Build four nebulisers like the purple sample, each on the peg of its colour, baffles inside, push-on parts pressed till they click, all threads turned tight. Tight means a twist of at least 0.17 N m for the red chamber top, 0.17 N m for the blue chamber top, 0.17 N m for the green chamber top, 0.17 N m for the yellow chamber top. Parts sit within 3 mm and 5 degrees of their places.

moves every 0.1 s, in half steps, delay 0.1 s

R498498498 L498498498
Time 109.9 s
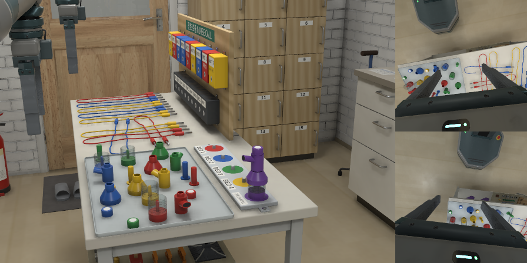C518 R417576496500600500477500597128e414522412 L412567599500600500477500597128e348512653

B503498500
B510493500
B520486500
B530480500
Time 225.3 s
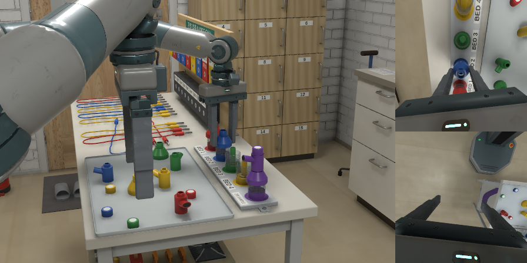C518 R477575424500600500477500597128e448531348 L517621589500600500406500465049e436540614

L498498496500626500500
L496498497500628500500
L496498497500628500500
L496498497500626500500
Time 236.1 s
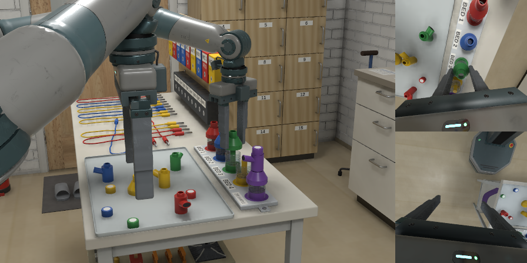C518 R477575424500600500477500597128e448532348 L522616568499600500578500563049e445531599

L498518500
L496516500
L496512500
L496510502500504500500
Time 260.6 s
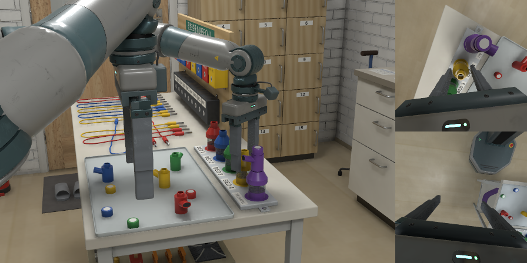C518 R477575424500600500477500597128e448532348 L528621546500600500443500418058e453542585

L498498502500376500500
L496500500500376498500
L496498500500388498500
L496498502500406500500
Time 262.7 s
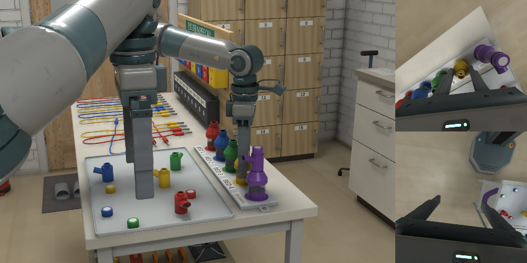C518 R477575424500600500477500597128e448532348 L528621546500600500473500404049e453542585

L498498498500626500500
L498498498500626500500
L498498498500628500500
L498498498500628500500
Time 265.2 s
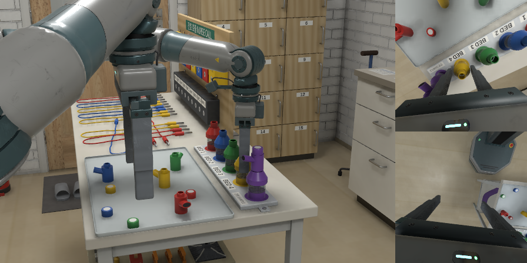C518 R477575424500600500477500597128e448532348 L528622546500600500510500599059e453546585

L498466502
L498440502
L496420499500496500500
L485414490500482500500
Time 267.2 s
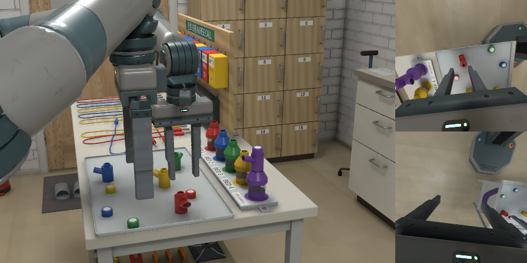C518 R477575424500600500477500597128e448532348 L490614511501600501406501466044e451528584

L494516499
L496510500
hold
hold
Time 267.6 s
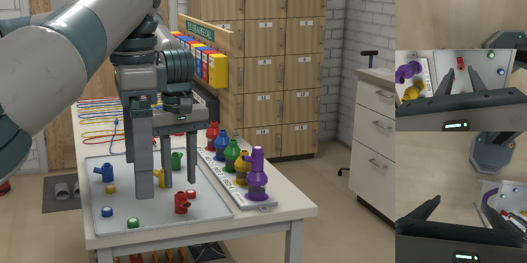C518 R477575424500600500477500597128e448532348 L489617510501600500408501461044e451529584

hold
L498510502
L500524504
L499548504500500502500
L499562504
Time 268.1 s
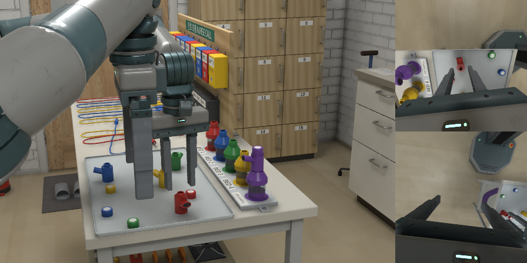C518 R477575424500600500477500597128e448532348 L489620510501600500408501461044e452532584

L496560502
L498544502
L498522500
L498508500500500498460
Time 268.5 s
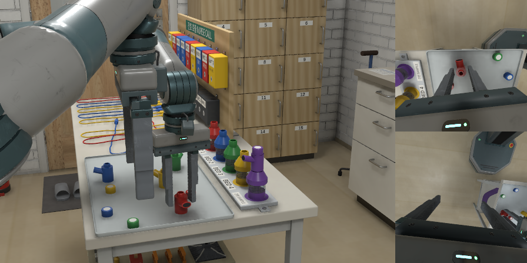C518 R478575424500600500477500597128e448532348 L489629511499600500408500461044e453537584

L498500500500500498460
L498498500500500500461
L498498502
L498496502
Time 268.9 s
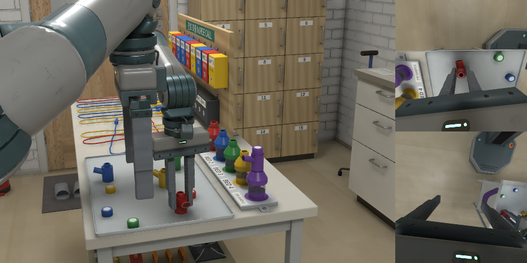C518 R477575424500600500477500597128e448532348 L489631511500600500408500461029e453538583

L498486502
L499472504
L500456514500506500500
L504444530500514500500e487464522
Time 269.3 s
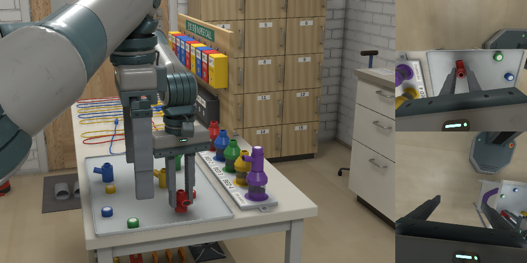C518 R477575424500600500477500597128e448532348 L489629511500600500408500461029e453537584

L509446557500528500500
L516454585500542500500
L521462606498552500500
L525464618500556500500
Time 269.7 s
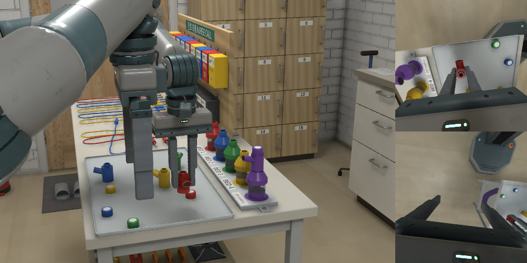C518 R477575424500600500477500597128e448532348 L491620519500600500403500476029e449531590

L525464622500558500500
L523464622502560500500
L523462622500560500500
L523464622500560500500
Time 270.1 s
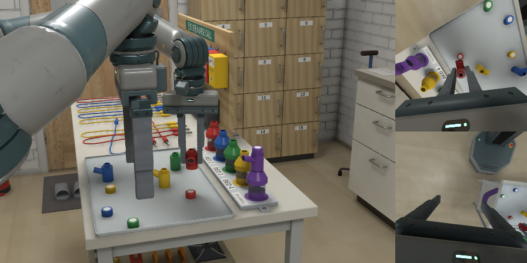C518 R477575424500600500477500597128e448532348 L496613543500600500401500516029e439530607

L525464624500560500500e463494547
L525464622502560500500
L525462622502562500500
L523464622502562500500
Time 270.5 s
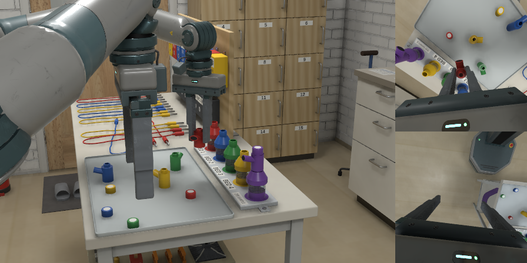C518 R477575424500600500477500597128e448532348 L501607562500600499411500546029e434530614

L523472624502562498500
L524480626500562498500
L526490626500562500500
L526494626502560500500
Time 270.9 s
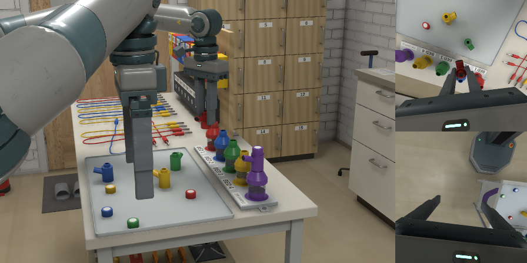C518 R477575424500600500477500597128e448532348 L505602584500600500435500576029e428530621

L524498612502556500500
L518500597502548498500
L513504569502536498500
L507510541502522498500
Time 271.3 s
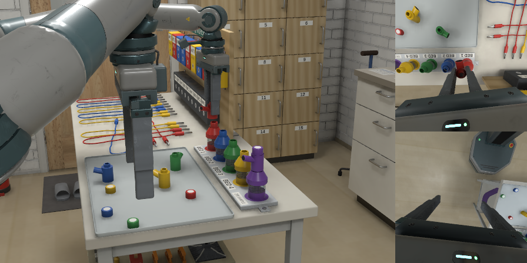C518 R477575424500600500477500597128e448532348 L510602606499600499468500595029e426534623

L502514520
L499516506
L498512500
hold
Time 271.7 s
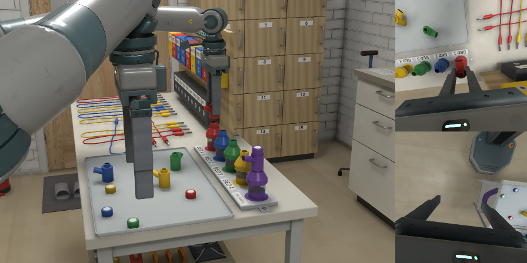C518 R477575424500600500477500597128e448532348 L511605610500600500474500597029e427535623

hold
L498498500
Le507496493
hold
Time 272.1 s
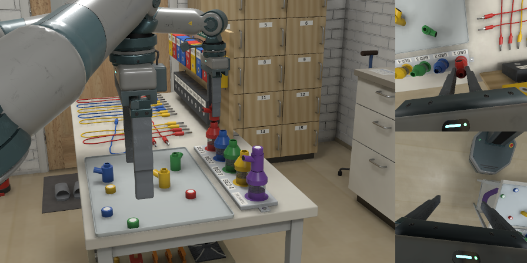C518 R477575424500600500477500597128e448532348 L511605610500600500474500597029e427535623

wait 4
L498498498
hold
hold
hold
L496504499
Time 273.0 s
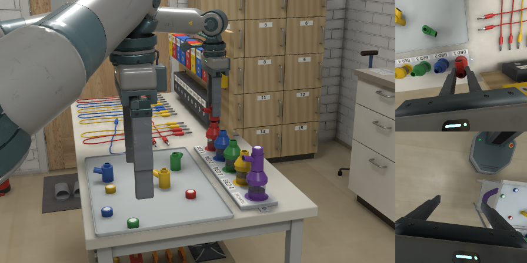C518 R477575424500600500477500597128e448532348 L511605610500600500474500597029e427535623

L496510499
L496518500
L498520500
L498524500
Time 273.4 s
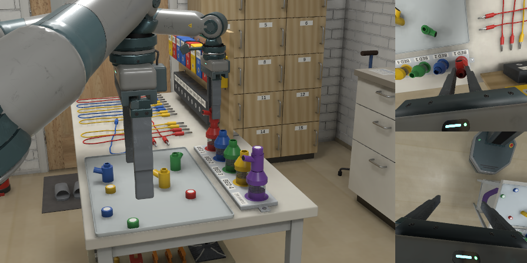C518 R477575424500600500477500597128e448532348 L511608610500600500474500597029e427536623

L498528500
L498534498
L498538498
L498534498
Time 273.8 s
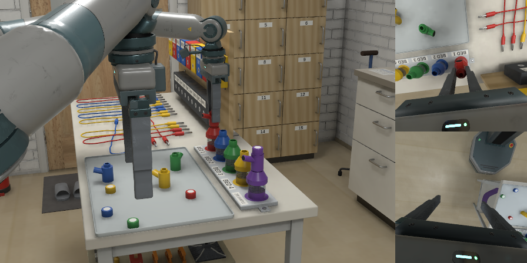C518 R477575424500600500477500597128e448532348 L511610610501600501474500597029e427537623

L498534498498502502500
hold
hold
hold
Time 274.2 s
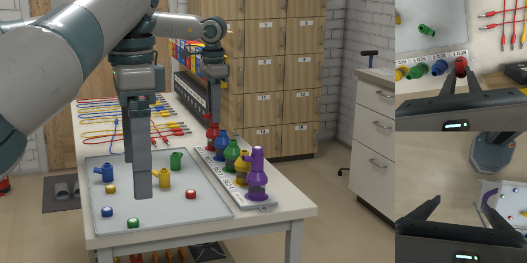C518 R477575424500600500477500597128e449532348 L511610610500600501474499597029e427537623

L498528498
L498530498
hold
hold
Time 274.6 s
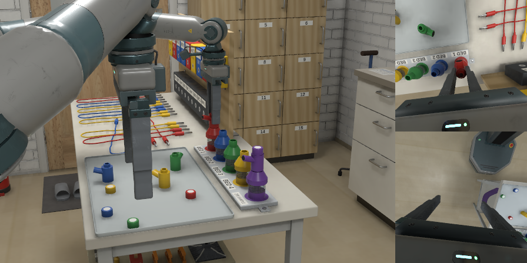C518 R477575424500600500477500597128e448532348 L511611610500600501474499597029e427538623

hold
L498512498
L498498498
L498494498
L498494498500500500510
hold
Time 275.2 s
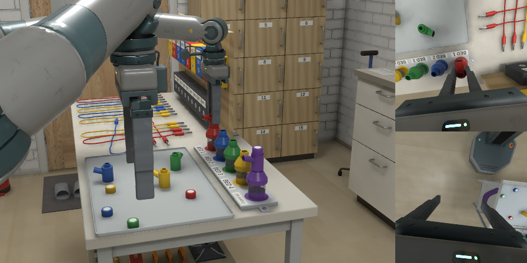C518 R478576424500600500477500597128e448532348 L511611610500600500474500597029e427538623

hold
hold
L498496500
L498486500
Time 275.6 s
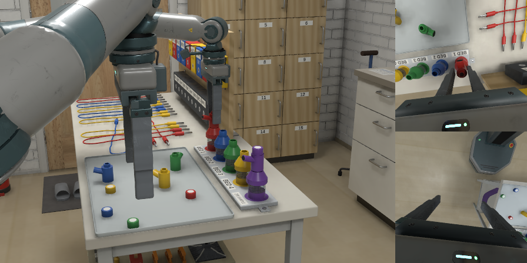C518 R477575424500600500477500597128e448532348 L511610610500600501474499597039e427537623

L498468500
L496444499
L491428495500500500505
L476434485500502500500
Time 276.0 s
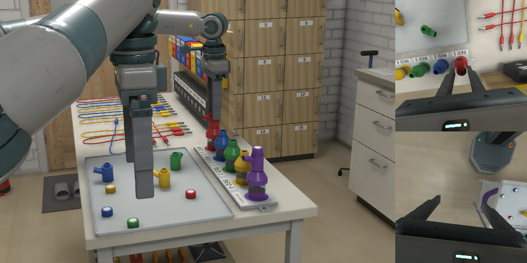C518 R477575424500600500477500597128e448532348 L511606610500600500474500597039e427535623

L456456469
L429480450500504500500e461480531
L409498435498506500500
L396512424498508500500
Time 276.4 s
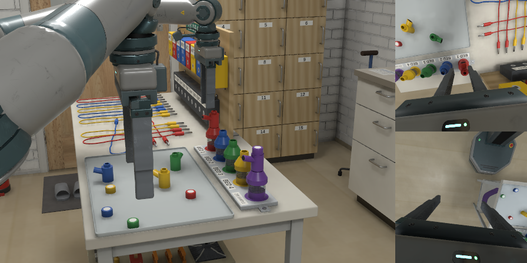C518 R477575424500600500477500597128e448532348 L505597605500600501476499597044e422530626

L391524421498508500500
L389528419498508502500
L389532419498508502500e467510524
L389532419498508502500e472508520
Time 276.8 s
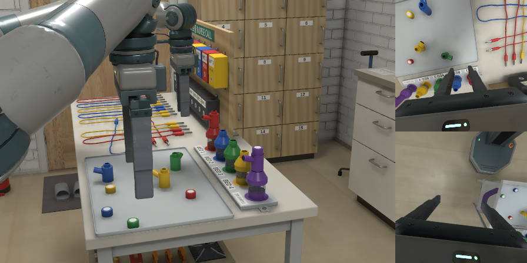C518 R477575424500600500477500597128e448532348 L487600591501600501480499598044e412530634

L389532419498508502500e478504515
L389532419498508502500
L391532417498508502500
L391532419498506502500
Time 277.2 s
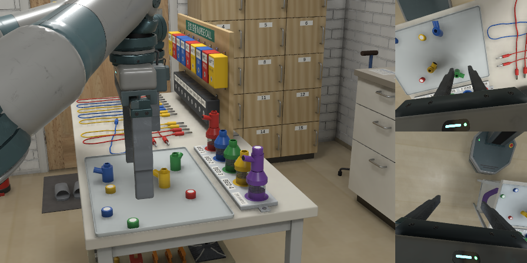C518 R477575424500600500477500597128e448532348 L467606577501600501485499599044e407531637

L391532419498506502500
L398530424498506502500e517508492
L409526433498506500500e522504485
L431522450498506500500
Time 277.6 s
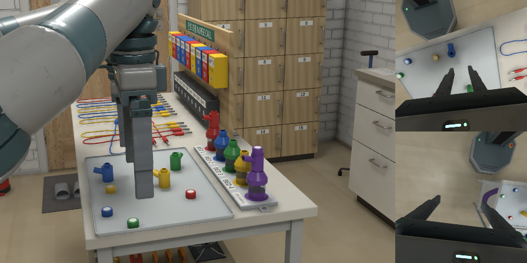C518 R477575424500600500477500597128e448532348 L449612563500600501489499599044e408533637

L456518467
L478518485498502502500
L489520495
hold
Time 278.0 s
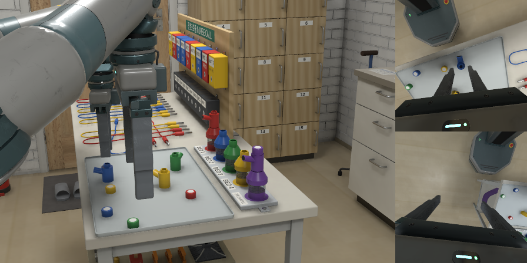C518 R477575424500600500477500597128e448532348 L439615556501600500492500600044e411534635

L498508500
hold
hold
L498498500
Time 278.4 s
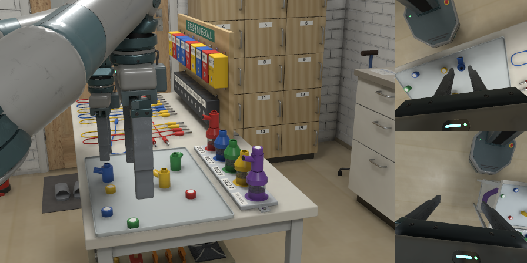C518 R477575424500600500477500597128e448532348 L439617556500600500492500600044e412535635

L498500500
L498510500
L498524500
L498546500
L498562500
L498560500
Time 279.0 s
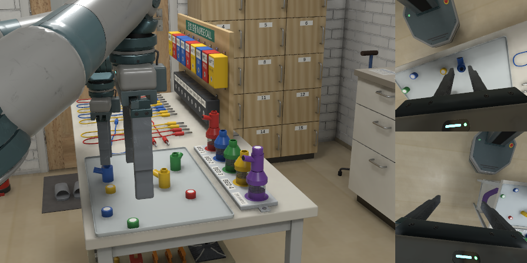C518 R477575424500600500477500597128e448532348 L439621556500600500492500600044e412538635

L498544500
L498524500
hold
hold
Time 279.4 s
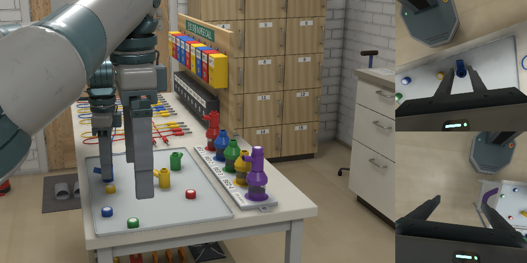C518 R477575424500600500477500597128e448532348 L439630556500600500492500600044e413544635

hold
L498498500500498498460
L498498500500498498460
L498498500500500500461
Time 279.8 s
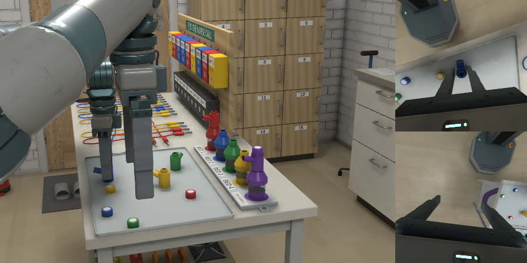C518 R477575424500600500477500597128e448532348 L439631556500600500491500600029e413545635

hold
L498492500e502486500
L498480500e500480500
L509462505
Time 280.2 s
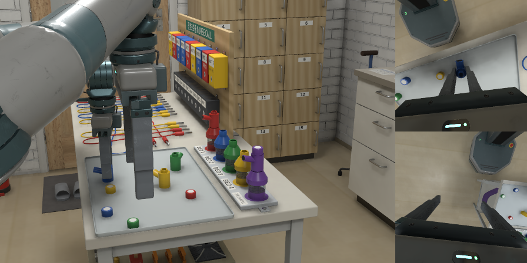C518 R477575424500600500477500597128e448532348 L439630556500600500491500600029e413544635

L526446511500498500500
L551440524500496500500
L577448535500494500500
L598456542500494500500
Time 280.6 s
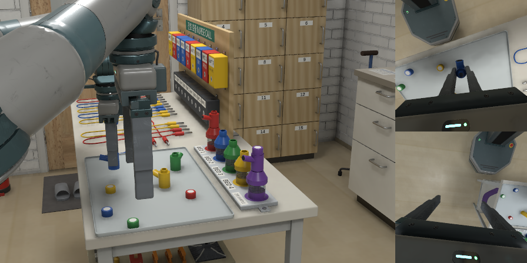C518 R477575424500600500477500597128e448532348 L445621559500600500490500600029e412538635

L611460547500492498500e509478491
L615462550502492498500e516476486
L615462550502492498500
L615460550502492498500
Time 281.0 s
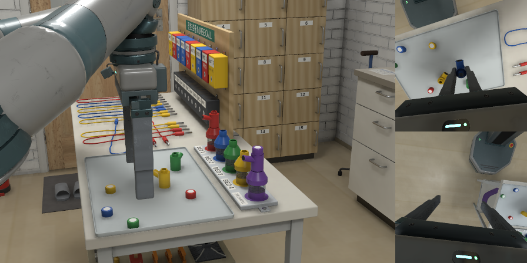C518 R477575424500600500477500597128e448532348 L465614567499600500485500599029e413535634

L615460550502492498500
L615462550502492498500
L615462550502492498500
L615464550500492498500e551488455
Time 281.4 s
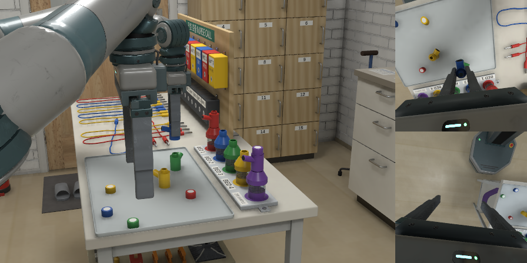C518 R477575424500600500477500597128e448532348 L486607576499600500481500598029e419532629

L617466550502494498500
L613474549502494498500
L602486546502494498500
L581498536502494498500
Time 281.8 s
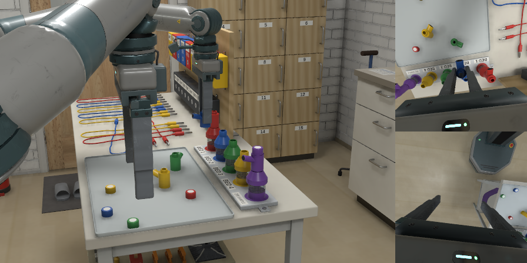C518 R477575424500600500477500597128e448532348 L507602584499600499477500597029e428531621

L556506525
L530512514
L511518509502498498500
L502518504
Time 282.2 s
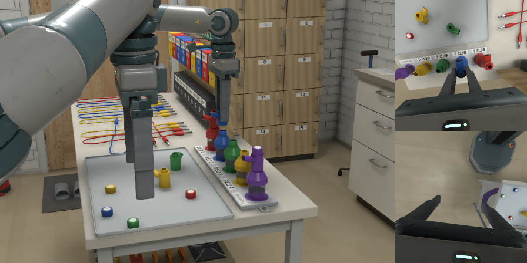C518 R477575424500600500477500597128e448532348 L517603588500600500475500597029e435533614

L498512500
hold
hold
hold
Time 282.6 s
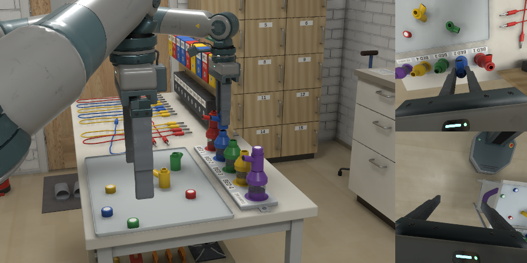C518 R477575424500600500477500597128e448532348 L517605589500600500474500597029e435534614

L498504502
L498510502500502500500
L498518502
L498520500
L498526500
